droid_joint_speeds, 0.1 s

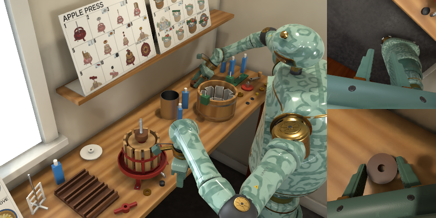R joints 93 80 -123 75 -45 31 -72, 489 -558 22, 57 23 -79, 37 -93 0, 53. L joints 81 71 -69 127 -132 122 13, 374 311 181, 1 0 -100, 0 -100 0, 28. Torso joints 349. Base. Camera 225 1094 1057, 21 -78 -59, -96 -26 1

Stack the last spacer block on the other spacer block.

[-0.02, -0.03, 0.01, -0.03, 0.02, 0.01, -0.02, 0.64, 0.00, -0.01, 0.00, -0.01, 0.00, 0.00, 0.00, 0.75, 0.000, 0.000, 0.000, 0.00]
